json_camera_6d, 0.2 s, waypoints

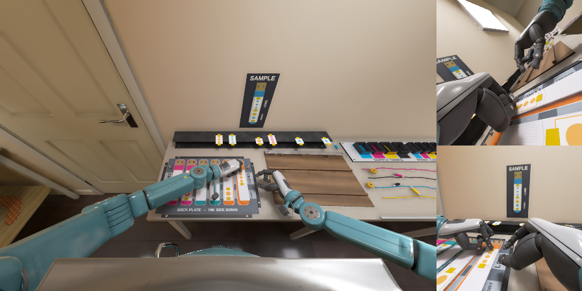R 171 145 621, -67 14 73, 19 -92 35, 9, tips 15 30 125, 16 64 125, 7 44 74. L 101 119 689, 51 29 81, -70 69 19, 0, tips 21 -44 80, 17 -49 125, 6 -44 75. Base. Head 0 50. Camera 628, 0 -64 -77
{"right": {"position": [0.171, 0.145, 0.621], "rotation": [-0.716, -0.372, -0.591, 0.190, -0.918, 0.347], "gripper": 0.009, "thumb": [0.015, 0.030, 0.125], "index": [0.016, 0.064, 0.125], "middle": [0.007, 0.044, 0.074]}, "left": {"position": [0.101, 0.119, 0.689], "rotation": [0.500, 0.666, -0.554, -0.703, 0.685, 0.191], "gripper": 0.000, "thumb": [0.021, -0.044, 0.080], "index": [0.017, -0.049, 0.125], "middle": [0.006, -0.044, 0.075]}, "base": [0.000, 0.000, 0.000], "head": [0.001, 0.872]}

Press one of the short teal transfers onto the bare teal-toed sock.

{"right": {"position": [0.179, 0.140, 0.622], "rotation": [-0.772, -0.329, -0.544, 0.202, -0.938, 0.281], "gripper": 0.010, "thumb": [0.015, 0.030, 0.125], "index": [0.015, 0.064, 0.125], "middle": [0.007, 0.044, 0.074]}, "left": {"position": [0.101, 0.119, 0.692], "rotation": [0.500, 0.666, -0.553, -0.703, 0.685, 0.190], "gripper": 0.000, "thumb": [0.021, -0.045, 0.080], "index": [0.017, -0.049, 0.125], "middle": [0.006, -0.044, 0.075]}, "base": [0.000, 0.000, 0.000], "head": [0.000, 0.871]}
